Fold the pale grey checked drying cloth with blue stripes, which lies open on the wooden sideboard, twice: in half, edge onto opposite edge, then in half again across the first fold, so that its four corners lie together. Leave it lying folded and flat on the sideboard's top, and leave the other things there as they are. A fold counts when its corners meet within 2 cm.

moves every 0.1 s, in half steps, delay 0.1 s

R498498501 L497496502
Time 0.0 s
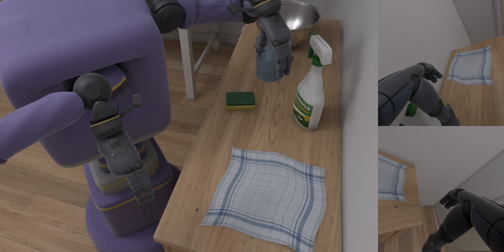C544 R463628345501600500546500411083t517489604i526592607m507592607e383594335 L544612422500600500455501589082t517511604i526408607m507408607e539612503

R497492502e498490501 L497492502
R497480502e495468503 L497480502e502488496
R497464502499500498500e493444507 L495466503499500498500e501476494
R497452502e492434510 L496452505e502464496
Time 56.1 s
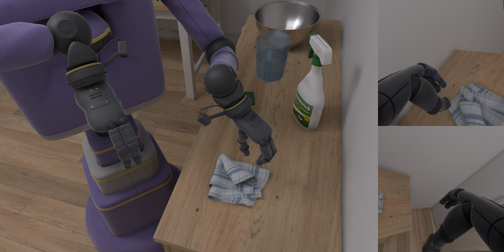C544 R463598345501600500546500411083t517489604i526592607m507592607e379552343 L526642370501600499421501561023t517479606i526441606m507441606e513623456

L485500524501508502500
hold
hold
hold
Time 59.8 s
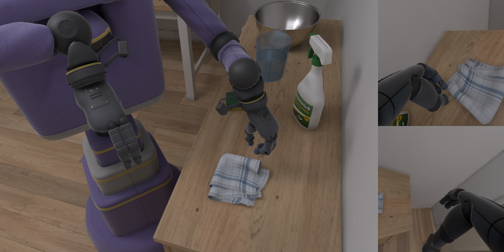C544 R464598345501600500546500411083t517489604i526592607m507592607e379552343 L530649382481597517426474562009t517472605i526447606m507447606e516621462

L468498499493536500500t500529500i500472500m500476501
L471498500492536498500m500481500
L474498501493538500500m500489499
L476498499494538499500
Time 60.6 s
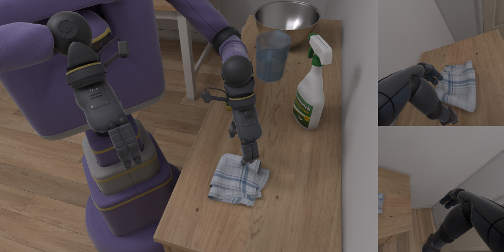C544 R463598345501600500546500411083t517489604i526592607m507592607e379552343 L519649381490598515467483593071t517503605i526417606m507417606e518621469

L478500500493538500500
L479500502493536500500
L478502503494536499500
L479502502494536499500
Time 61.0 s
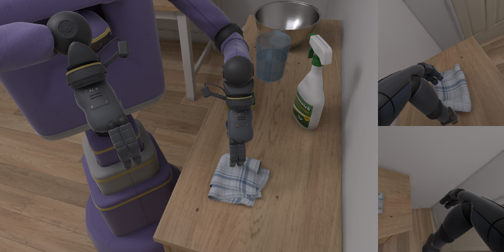C544 R463598345501600500546500411083t517489604i526592607m507592607e379552343 L515649381495599511495489599071t517503605i526417606m507417606e520619471

L478502500493536500500
L478504500493536500500
L477506501493536500500
L477508501493538500500
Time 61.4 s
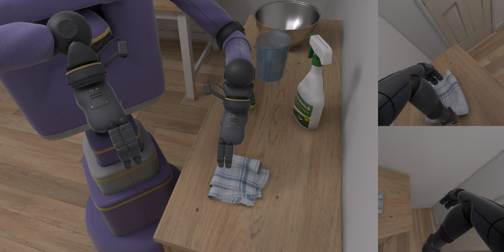C544 R463598345501600500546500411083t517489604i526592607m507592607e379552343 L511650381498600507522494597071t517503605i526417606m507417606e521618472

L478514500494538499500
L479522502494534499500
L481534501494522499500
L484544501
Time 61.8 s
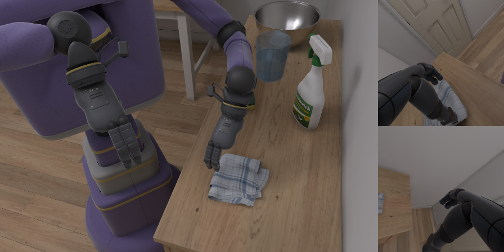C544 R464598345501600500546500411083t517489604i526592607m507592607e379552343 L506654380500600502548499588071t517503605i526417606m507417606e522618471

L488538501
L494526502
L498518501
L498516501
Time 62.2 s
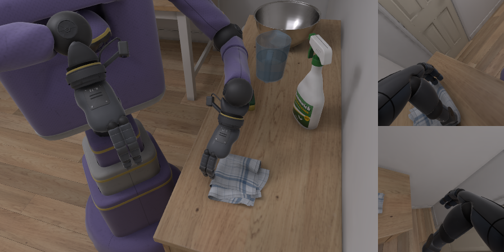C544 R463598345501600500546500411083t517489604i526592607m507592607e379552343 L504662380500600501551499586071t517503605i526417606m507417606e519620472

L498508501500504500500
L498500501500508500500
L498496501500512500500
L499498503500514500500
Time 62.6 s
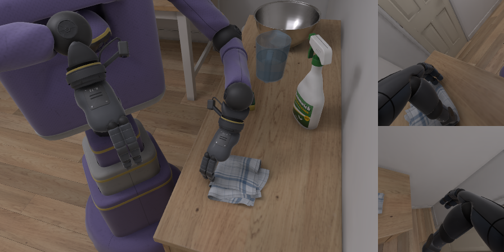C544 R463598345501600500546500411083t517489604i526592607m507592607e379552343 L504665380500600500553500585071t517503605i526417606m507417606e519621471

L499498503500516500500
L499496503500518500500
L498496501500518500500
L498496501500516500500
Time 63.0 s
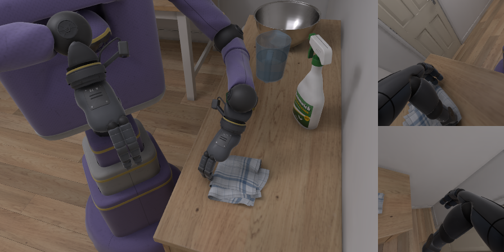C544 R463598345501600500546500411083t517489604i526592607m507592607e379552343 L504665380500600500563500578071t517503605i526417606m507417606e520619469

hold
hold
hold
L502476499502496499500t500488500i500512500m500512500
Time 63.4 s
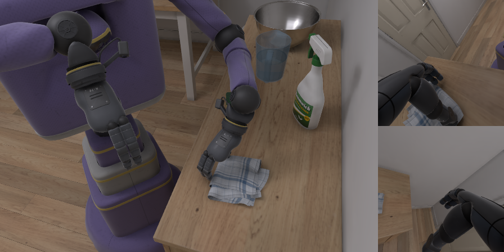C544 R463598345501600500546500411083t517489604i526592607m507592607e379552343 L504665380500600500568500573071t517503605i526417606m507417606e520619468

L506454494502490499500t500492501i500505500m500503500
L511452491500478500500t500496500i500503500m500503500
L511462488500468500500t500496500i500505500m500505500
L513470487502464499500t500497500i500505500m500505500
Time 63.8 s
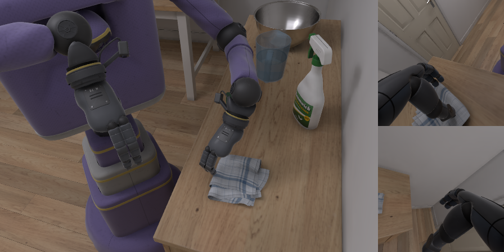C544 R463598345501600500546500411083t517489604i526592607m507592607e379552343 L506658379500600501562499578058t517496606i526422607m507422607e522617468

L513476487502462499500t500497500i500505500m500505500
L514482486500462500500t500496500i500503500
L513484484500462500500t501485498i500510498m500505499
L514486486502462499500t500498500i500503500m500502500
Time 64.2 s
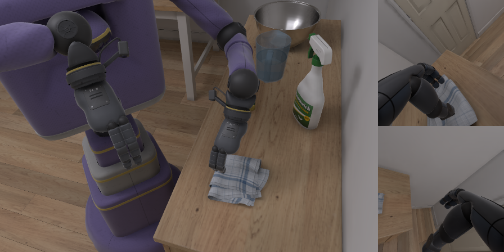C544 R463598345501600500546500411083t517489604i526592607m507592607e379552343 L509653376500600502538498593049t517493606i526428607m507428607e522618468

L516486484502462499500t500502500i500499500m500499500
L516488484500462500500
L515490483500462500500
L514494486502462499500
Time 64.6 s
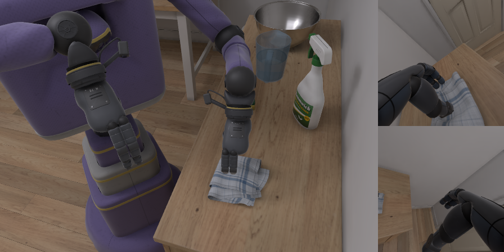C544 R463598345501600500546500411083t517489604i526592607m507592607e379552343 L513651372498600503510497599044t517490606i526430606m507430606e520619466

L514494486502464499500t500501500
L516494484501464497500
L518494483501462497500
L518496483502462499500
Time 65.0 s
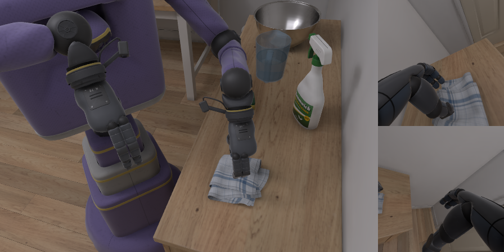C544 R463598345501600500546500411083t517489604i526592607m507592607e379552343 L517650369497600504482495598046t517491606i526429606m507429606e517621462

L516498484500462500500
L516500484502462499500
L518500483502464499500
L519502482501464497500
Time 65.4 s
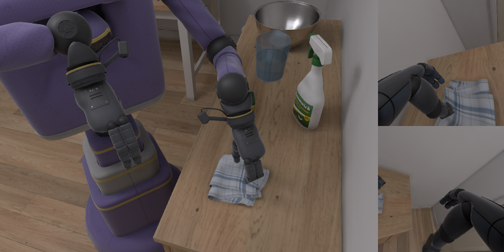C544 R463598345501600500546500411083t517489604i526592607m507592607e379552343 L521651365496600505454494589046t517491606i526429606m507429606e513623457

L519508482501462497500
L518516483502462499500
L516520487500464500500
L508512494499478498500
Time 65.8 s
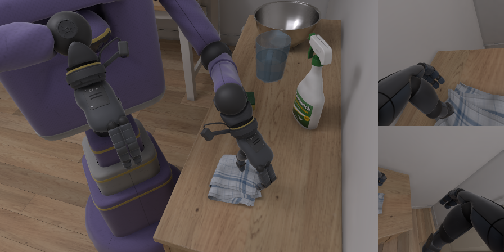C544 R463598345501600500546500411083t517489604i526592607m507592607e379552343 L526653361495600505431492572046t517491606i526429606m507429606e509623450

L502502499
hold
hold
L498514501
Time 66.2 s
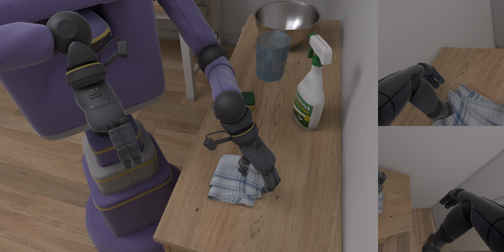C544 R463598345501600500546500411083t517489604i526592607m507592607e379552343 L527655360495600505425493565046t517491606i526429606m507429606e507623448

L498530501
L497534502
L498530501
L498524501
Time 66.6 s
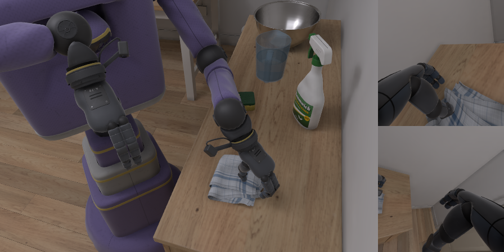C544 R463598345501600500546500411083t517489604i526592607m507592607e379552343 L527662360495600505425493565046t517491606i526429606m507429606e506624449

L498518501499500498500
L498514501
L498510501
L497506502
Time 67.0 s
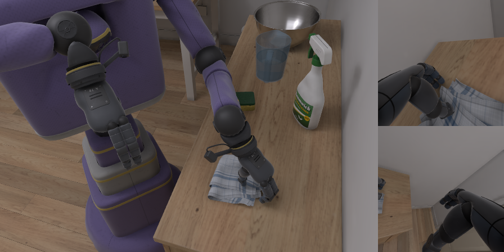C544 R463598345501600500546500411083t517489604i526592607m507592607e379552343 L527666360495600504425494565046t517491606i526429606m507429606e505625449

hold
hold
hold
L497496502499500498500t500495500i500505500m500505500
L496496505
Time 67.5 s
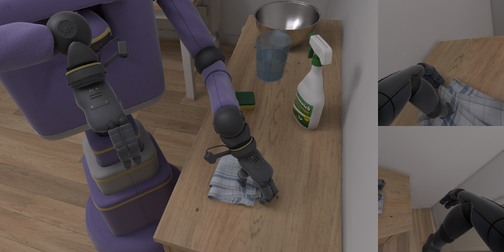C544 R463598345501600500546500411083t517489604i526592607m507592607e379552343 L527667360495600504425494565046t517491606i526429606m507429606e504626449

L494498506496500498500i500505500m500505500
L494498506t500496500i500505500m500505500
L492496506497500495500t500496500i500505500m500505500
L492494506496500493500t500496500i500505500m500505500
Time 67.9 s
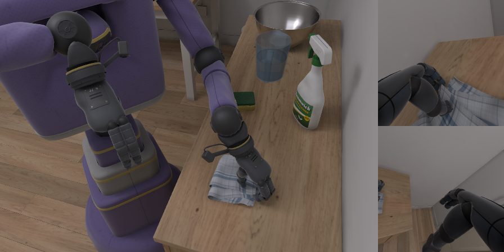C544 R463598345501600500546500411083t517489604i526592607m507592607e379552343 L526667361497600502424496565034t517485606i526436606m507436606e504626451

L492496506497500495500t500496500i500505500m500505500
L493496504495500496500t500496500i500505500m500505500
L493496504t500495500i500505500m500505500
L494498506499502498500t500495500i500505500m500505500
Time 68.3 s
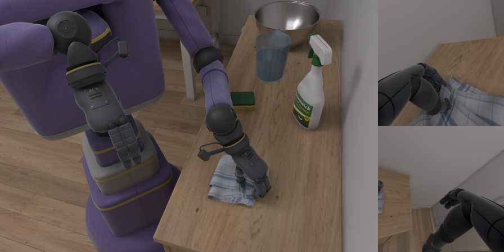C544 R463598345501600500546500411083t517489604i526592607m507592607e379552343 L525667362501600499424501565023t517481606i526442606m507442606e503628453

L494498506t500495500i500505500m500505500
L494498506t500495500i500505500m500505500
L494496506t500495500i500505500m500505500
L493496504t500495500i500505500m500505500
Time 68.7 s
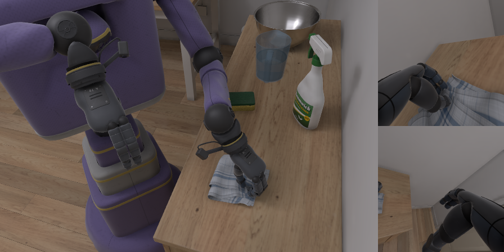C544 R463598345501600500546500411083t517489604i526592607m507592607e379552343 L524667363501600499425502566012t517475606i526448606m507448606e503628454

L493498504t500495500i500505500m500505500
L493498504t500494500i500505500m500505500
L494498506t500494500i500505500m500505500
L494496506499500498500t499494500i500505500m500505500
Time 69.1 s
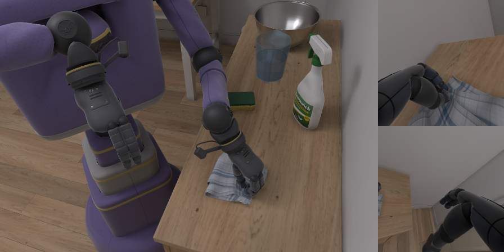C544 R463598345501600500546500411083t517489604i526592607m507592607e379552343 L523666363501600499425502566000t517469606i526453607m507453607e503629455

Lt499493500i500506500m500506500
L497498502t499492499
L498498501499500498500t500490497i500506497m500505498
Lt502478492i500514492m500509495
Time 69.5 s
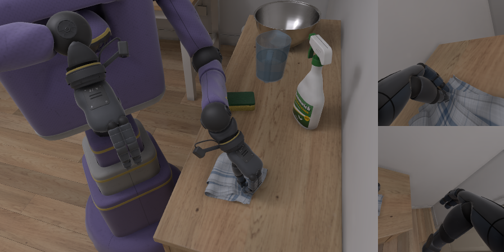C544 R463598345501600500546500411083t517489604i526592607m507592607e379552343 L522666364502600498425503566000t517468607i526455608m507455608e502629456

L497492499t503468485i500520487m500513493
L496484498t503467484i500522486m500514493
L494480494507502507500t503468484
L494478492514506517500
